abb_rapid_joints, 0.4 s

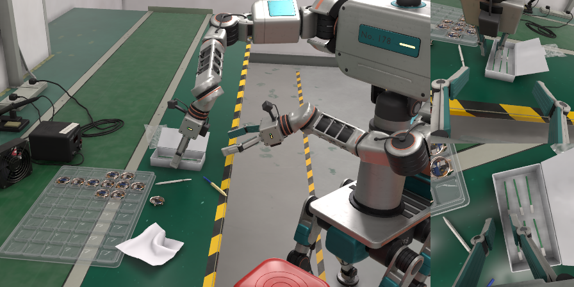R joints 90 39 -106 86 -141 90 77, 664 -357 784, 23 -29 -93, -77 -64 0, 28. L joints 63 0 -94 94 17 -58 -95, 529 -259 844, 59 -69 -42, -76 -65 1, 112. Torso joints 251. Camera 1524 866 1586, -57 -69 -44, -78 63 2
T_ROB_R: MoveAbsJ [90.1,39.3,-106.0,86.0,-140.8,90.1,77.2], vmax, fine, tool0;
T_ROB_R: g_MoveTo 28.0;
T_ROB_L: MoveAbsJ [63.4,0.2,-93.6,93.7,16.7,-58.0,-95.2], vmax, fine, tool0;
T_ROB_L: g_MoveTo 112.0;
Set_torso [251.4];

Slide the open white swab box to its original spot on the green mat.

T_ROB_R: MoveAbsJ [89.9,39.4,-106.0,86.0,-140.8,89.9,77.2], vmax, fine, tool0;
T_ROB_R: g_MoveTo 0.0;
T_ROB_L: MoveAbsJ [63.4,0.1,-93.6,93.7,16.7,-57.9,-95.2], vmax, fine, tool0;
